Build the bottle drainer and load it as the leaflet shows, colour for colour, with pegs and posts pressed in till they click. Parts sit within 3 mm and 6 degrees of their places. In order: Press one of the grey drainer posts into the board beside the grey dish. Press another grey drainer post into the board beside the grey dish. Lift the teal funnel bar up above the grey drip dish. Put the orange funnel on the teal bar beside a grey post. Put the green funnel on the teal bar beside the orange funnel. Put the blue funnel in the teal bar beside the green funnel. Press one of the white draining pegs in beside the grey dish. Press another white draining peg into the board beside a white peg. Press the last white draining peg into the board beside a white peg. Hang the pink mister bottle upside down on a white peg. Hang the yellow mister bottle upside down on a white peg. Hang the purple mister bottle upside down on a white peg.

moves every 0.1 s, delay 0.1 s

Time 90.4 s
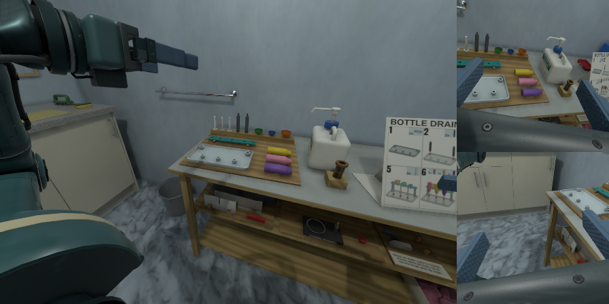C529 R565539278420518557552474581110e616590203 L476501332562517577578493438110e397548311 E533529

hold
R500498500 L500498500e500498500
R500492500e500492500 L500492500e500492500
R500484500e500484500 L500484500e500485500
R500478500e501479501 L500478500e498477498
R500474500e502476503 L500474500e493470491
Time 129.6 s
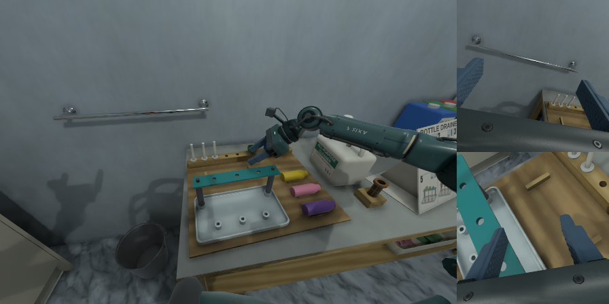C536 R522586361428568514520501598063e610547298 L408498285490517598599493511110e367545214 E488536

R519505524500518499500
R520507525501518499500
R522507526501518500500
R523508527500518500500
R523507527500518500500
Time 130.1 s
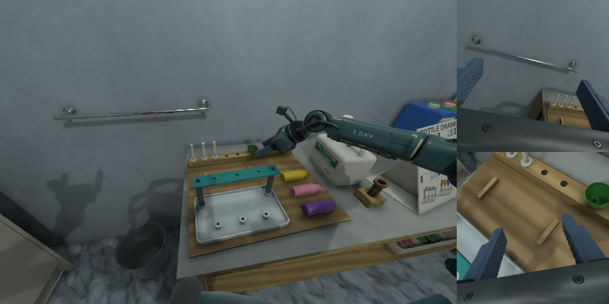C536 R533589375438569538552501585066e613547296 L408498285490517598599493511110e367545214 E488536

R523507526500518500500e498494503
R524507526500518499503e498495502
R523507527501517499500e496498504
R523508527500518500500
R524507526500518500500
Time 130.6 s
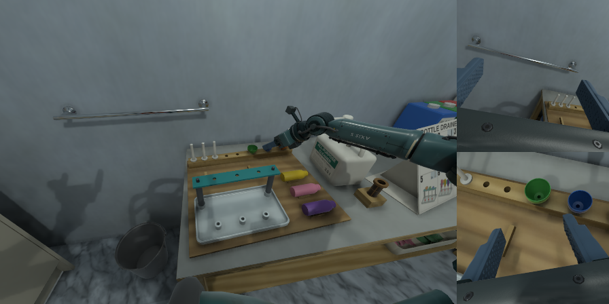C536 R546593390454569556578500563069e611545298 L408498285490517598599493511110e367545214 E488536

R524507525500518500500
R524507525500518500500
R524507525500518499500
R524507525501518499500
R523507525501517500500
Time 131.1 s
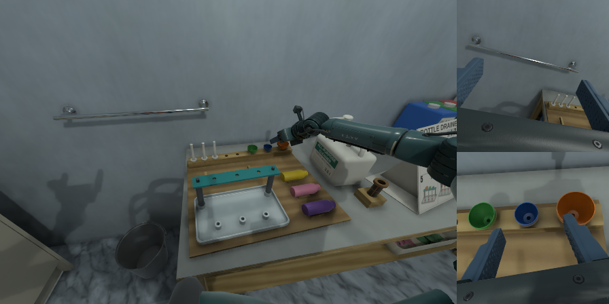C536 R560597405476570568595501532069e606546302 L408498285490517598599493511110e367545214 E488536

R520509522500515500500
R515510518500512500500
R508512512500507500500
R503511507
R500507503
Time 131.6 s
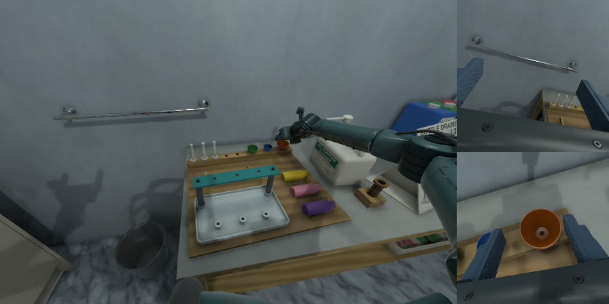C536 R569603415494570571600501508069e598549308 L408498285490517598599493511110e367545214 E488536

R500503501
R500501500
hold
hold
hold
R501505502
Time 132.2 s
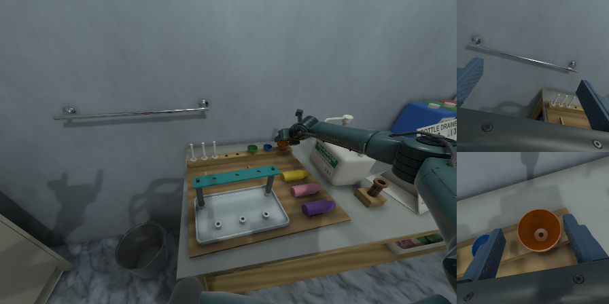C536 R569605416494570571600500508069e597550309 L408498285490517598599493511110e367545214 E488536

R502510504
R501517507
R501519508
R501517507
R500511505
